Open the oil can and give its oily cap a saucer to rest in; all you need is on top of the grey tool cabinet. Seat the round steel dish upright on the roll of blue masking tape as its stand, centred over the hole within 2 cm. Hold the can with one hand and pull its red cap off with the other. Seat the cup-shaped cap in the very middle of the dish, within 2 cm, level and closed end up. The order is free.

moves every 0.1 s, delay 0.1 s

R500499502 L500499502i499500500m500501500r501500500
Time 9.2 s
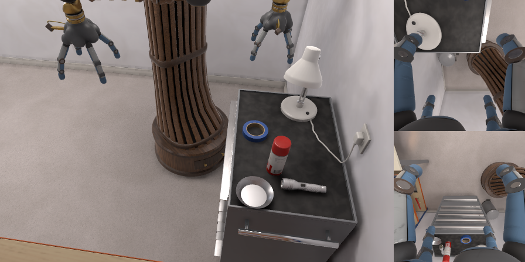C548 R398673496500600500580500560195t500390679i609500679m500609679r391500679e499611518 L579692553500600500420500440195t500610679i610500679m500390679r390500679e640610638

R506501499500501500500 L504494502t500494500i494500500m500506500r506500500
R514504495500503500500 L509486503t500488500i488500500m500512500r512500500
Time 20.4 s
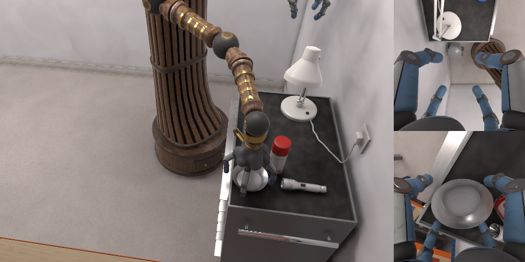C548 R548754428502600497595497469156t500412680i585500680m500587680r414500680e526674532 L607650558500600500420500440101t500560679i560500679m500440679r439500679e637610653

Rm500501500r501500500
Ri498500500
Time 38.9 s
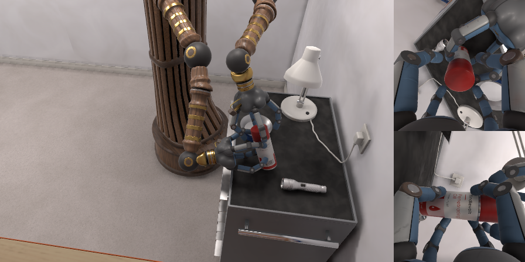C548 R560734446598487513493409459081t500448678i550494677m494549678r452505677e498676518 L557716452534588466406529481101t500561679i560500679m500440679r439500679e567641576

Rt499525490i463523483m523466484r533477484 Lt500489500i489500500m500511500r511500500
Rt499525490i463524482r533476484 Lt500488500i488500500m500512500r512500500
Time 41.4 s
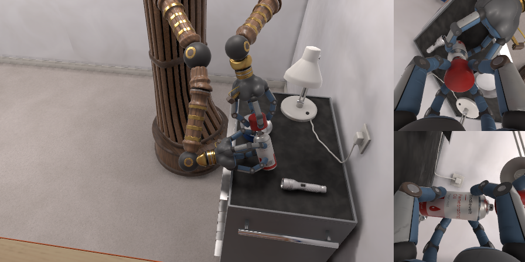C548 R560734445598487513494409458080t500449677i550495677m495549678r452506677e498676518 L555709460532590469405527482058t500539678i539500678m500461678r461500678e575634578

R503498501502500502500 L512526538511500509500
R503498501502500502500 L512528540512500510500
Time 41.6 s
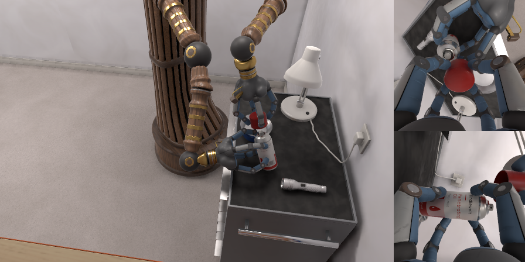C548 R561734445598488513495410456080t500449677i550495677m495549678r452506677e499676518 L557714467527593476404524484058t500539678i539500678m500461678r461500678e581635580

R507497499505500504500 L512529540513500509500
R512497497509500507500 L511531539513500509500
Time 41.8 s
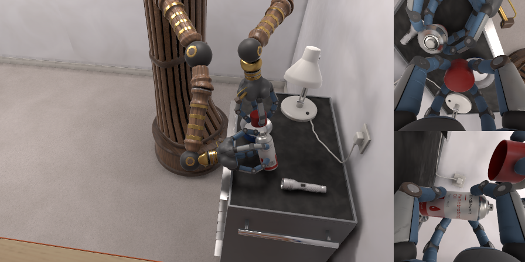C548 R562734445599489513496411455080t500449677i550495677m495549678r452506677e499675518 L560720475520597483403518486058t500539678i539500678m500461678r461500678e589638582

R516497495511500508500t499525490r534474483 L509535531510499507500
R518497495512500509500t499525490 L506538522507499505500
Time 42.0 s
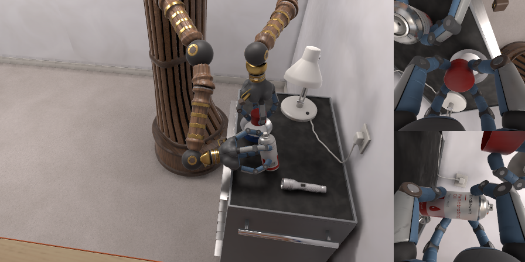C548 R564734444599494512501414449080t500449677i550495677m495549678r452506677e500673518 L562727484514599492402513488058t500539678i539500678m500461678r461500678e594642585

R517497495512500510500t499525490 L503534512504500503500
R515498495511500509500t499525490 L501527505
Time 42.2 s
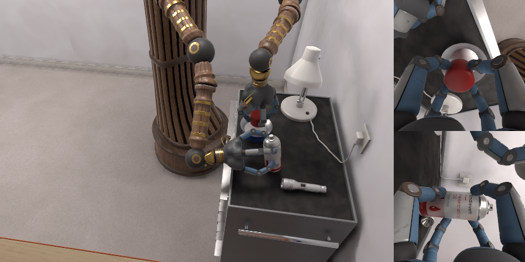C548 R569734442599499512507419441080t500449677i550495677m495549678r452506677e502671518 L563736489510599498401509488058t500539678i539500678m500461678r461500678e596647586

R511504497508500506500t499525491 L500519503
R506509499505500504500t499525491 L500512502
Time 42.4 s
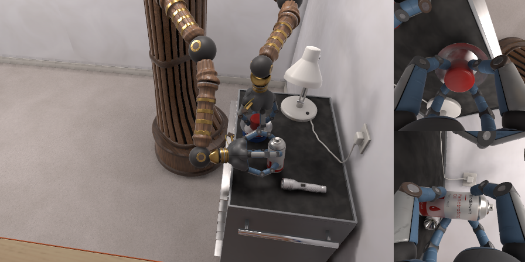C548 R572734440599506512512426434080t500449677i550495677m495549678r452506677e503670518 L563742489509600499401508488058t500539678i539500678m500461678r461500678e596651586

R502511501t499525490 L500506502
R501509503t499525490
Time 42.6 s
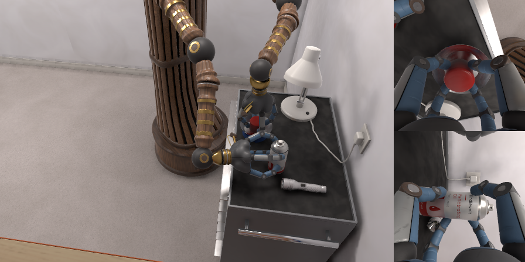C548 R574737440599508513515429431080t500449677i550495677m495549678r452506677e501672518 L563745490509600499401509488058t500539678i539500678m500461678r461500678e595652586

R500504503500501500500t499525491
Rt499524491
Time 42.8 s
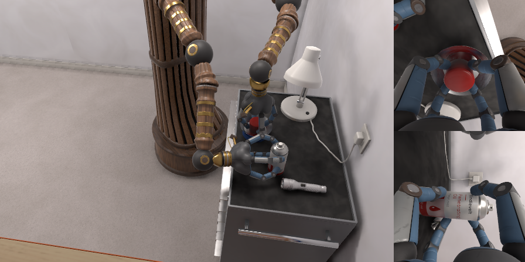C548 R574739440599508513515429431080t500449677i550495677m495549678r452506677e499674518 L563746490509600499401509488058t500539678i539500678m500461678r461500678e595653586

Rt499524491
Rt499524491 L500499501
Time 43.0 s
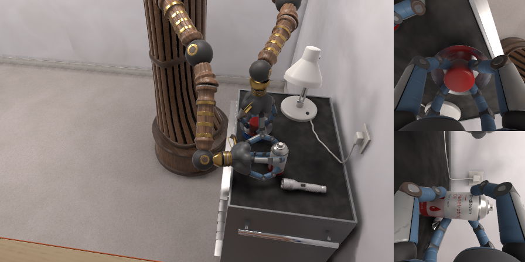C548 R574739440599509512515430431080t500449677i550495677m495549678r452506677e500674518 L563746490509600499401509488058t500539678i539500678m500461678r461500678e595653586

Rt499524491
Rt499524491
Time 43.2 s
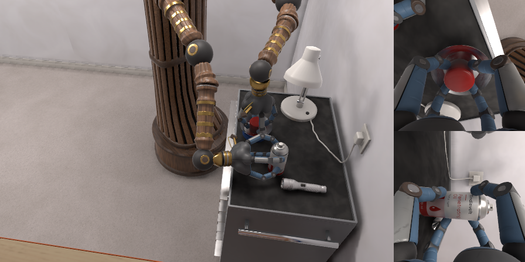C548 R574739440599509512515429431080t500449677i550495677m495549678r452506677e500674518 L563746490509600499401508488058t500539678i539500678m500461678r461500678e595653586

R500501503t499513496i478509493m509479493r521490493 Lt500487494i481500492m499519492r519501492
Rt500499500i499500500m500499500r501500500 Lt500499500i499500500m500501500r501500500
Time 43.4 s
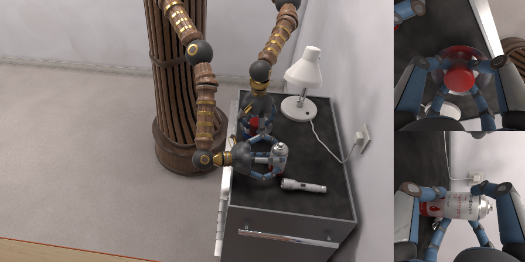C548 R574739440599509512515430431080t500449677i550495677m495549678r452506677e500674518 L563746490509600499401509488058t500539678i539500678m500461678r461500678e595653586

Ri501500500m500501500r499500500 Lt500501500i501500500m500499500r499500500
Rt500498500i502501500m501501500r498499500 Lt500501500i501500500m500499500r499500500
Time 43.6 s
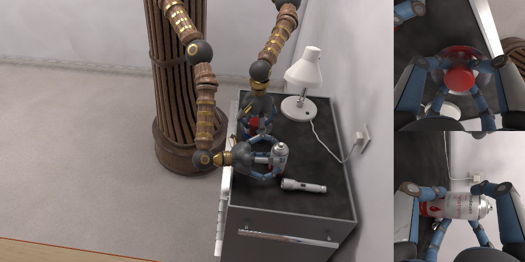C548 R574740440599509512515430430083t500448677i551494678m494551678r451508677e500674518 L563746490509600499401509488061t500540678i540500678m500460678r459500678e595653586

R499500502t500498500i502501500m501501500r498498500 Lt500502500i501500500m500499500r499500500
Rt500498500i502501500m501501500r497498500 Lt500502500i502500500m500498500r498500500
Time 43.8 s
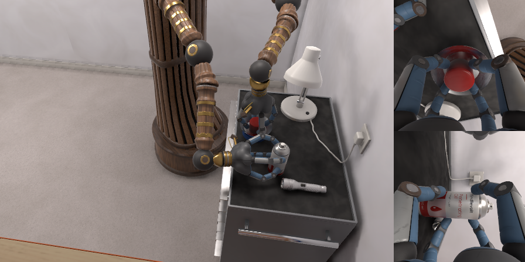C548 R574740440599509512515430430086t500447677i553495678m494552678r450508677e500674518 L563746489509600499401508488063t500541678i541500678m500459678r458500678e595653586

Rt500490501i509502501m504510500r488496501 Lt500506500i507500500m500494500r494500500
Rt500483501i514503501m505519500r480494501 Lm500494500r493500500
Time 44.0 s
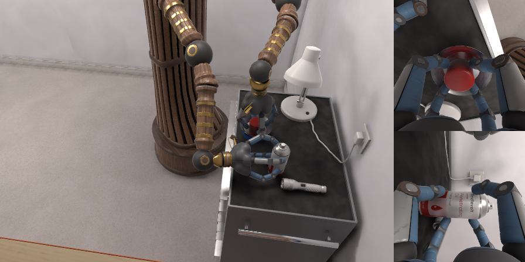C548 R574740439599509512515430430088t500445678i554495678m494553678r448506677e499674518 L563746489509600499401508488066t500543679i542500678m500458678r457500678e595653586

Rt500486501i514504501m506521500r483495501 Lt500504500r495500500
Rt500493500m503511500r490497500 Lt500502500
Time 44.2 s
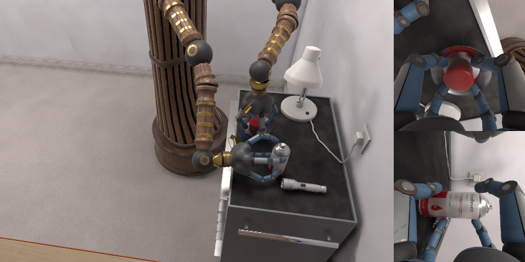C548 R574740440599509512515430431112t500434679i563497679m498565679r436502678e499674518 L563746490509600499401509488074t500547679i547500678m500453678r453500678e595653586

Rt500499500i505502500m501502500r497499500
hold
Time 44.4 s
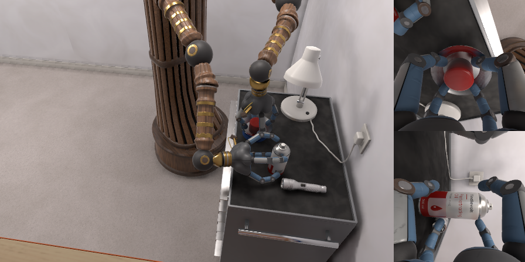C548 R574740440599509512515430431123t500430679i568499679m500572679r431501678e499674518 L563746490509600499401509488076t500548679i548500678m500452679r452500678e595653586

R495497502m500498500 L500494502
R487495501 L500486502
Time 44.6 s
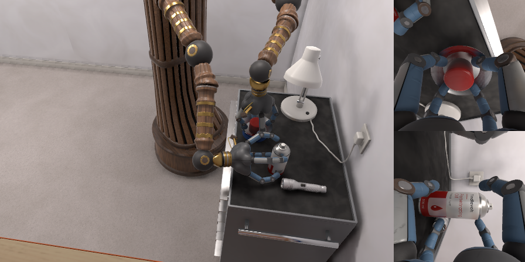C548 R574740440599509512515430431121t500430679i569500679m500571679r430501678e499674518 L563746490509600499401509488077t500548679i548500678m500452679r452500678e595653586

R477491500m500499500 L500476503
R470488499 L500468504
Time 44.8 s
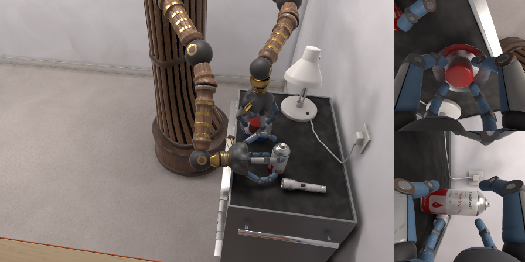C548 R570739439599509512515430431121t500430679i570500679m500571679r430501678e499673518 L563742490509600499401509488077t500548679i548500678m500452679r452500678e596651586

R465485499 L500463510
R460484498 L500462519
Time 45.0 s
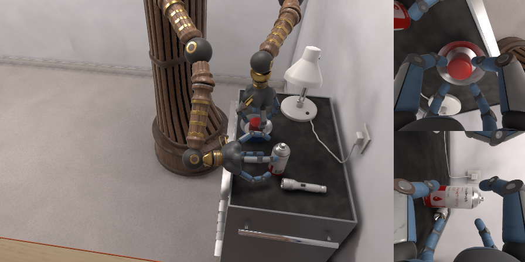C548 R563737438599509512515430431120t500430679i570500679m500570679r430501678e499670517 L563735490509600499401509488077t500548679i548500678m500452679r452500678e597647586

R462483498e485497492 L499464523e517485510
R467484499e486500492 L499470523
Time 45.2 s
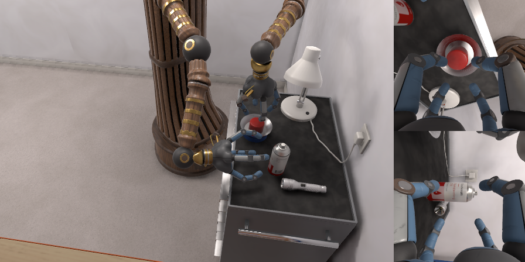C548 R554733437599509512514430431120t500430679i570500679m500570679r430501678e497667515 L563726495509600498401509488077t500548679i548500678m500452679r451500678e601642589

R475487499 L500478520
R482490499 L500484514
